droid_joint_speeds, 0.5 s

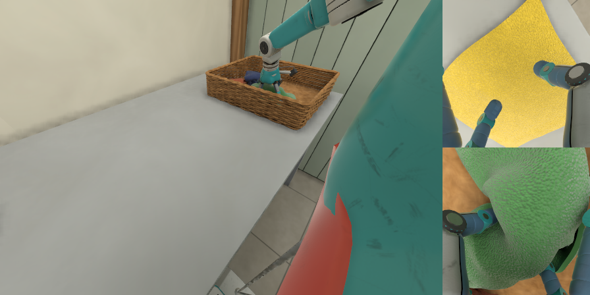R joints 45 61 -72 30 87 -54 -82, 427 -734 37, 1 -32 -95, 44 85 -28, 49, tips 0 -32 123, 93 0 111, 0 30 123, -93 0 111. L joints 26 66 -56 134 54 -85 72, 265 295 88, 0 1 -100, -100 -4 0, 50, tips 0 32 123, 96 0 108, 0 -32 123, -96 0 108. Torso joints 530. Base. Head -49 43. Camera 131 -62 349, 48 -55 -68, -75 -66 0

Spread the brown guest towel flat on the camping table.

[0.01, 0.02, 0.02, -0.01, 0.03, -0.05, -0.05, 0.52, 0.000, -0.010, 0.001, -0.002, 0.000, 0.002, 0.000, 0.010, 0.000, 0.000, 0.000, 0.000, 0.00, 0.00, 0.00, 0.00, 0.00, 0.00, 0.00, 0.61, 0.000, 0.000, 0.000, 0.000, 0.000, 0.000, 0.000, 0.000, 0.000, 0.000, 0.000, 0.000, 0.000, 0.000, 0.000, 0.000, 0.00, 0.00]
